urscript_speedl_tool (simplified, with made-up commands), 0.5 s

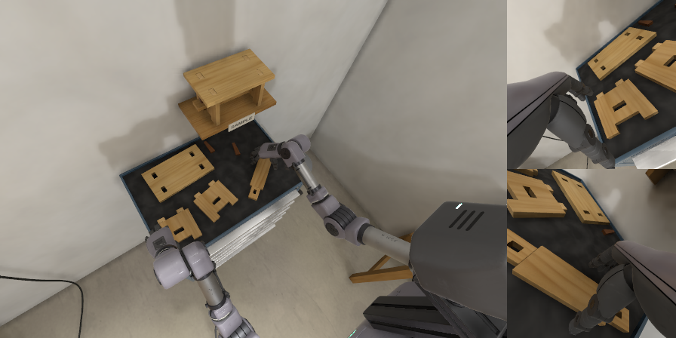R 158 963 529, 0 100 0, -96 0 29, 93, tips 15 -8 124, 25 98 127, 5 102 125, -16 102 122, -39 99 105. L -177 863 151, 0 100 0, 58 0 -82, 96, tips 15 12 123, 26 -105 124, 5 -106 125, -16 -106 122, -40 -102 103. Base. Camera 1001, 10 88 46, 99 -11 0

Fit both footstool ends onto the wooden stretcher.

right: speedl(in_tool([-0.002, 0.000, 0.022, 0.00, 0.00, 0.00]), a=5)
right: rq_move(48)
right: set_thumb([0.001, 0.019, 0.001])
right: set_index([-0.001, -0.003, 0.000])
right: set_middle([0.000, -0.018, 0.000])
right: set_ring([0.002, -0.018, 0.000])
right: set_little([0.003, -0.017, 0.007])
left: speedl(in_tool([0.000, 0.000, 0.000, 0.00, 0.00, 0.00]), a=5)
left: rq_move(0)
left: set_thumb([0.000, 0.000, 0.000])
left: set_index([0.000, 0.000, 0.000])
left: set_middle([0.000, 0.000, 0.000])
left: set_ring([0.000, 0.000, 0.000])
left: set_little([0.000, 0.000, 0.000])
set_base([0.000, 0.000, 0.000])
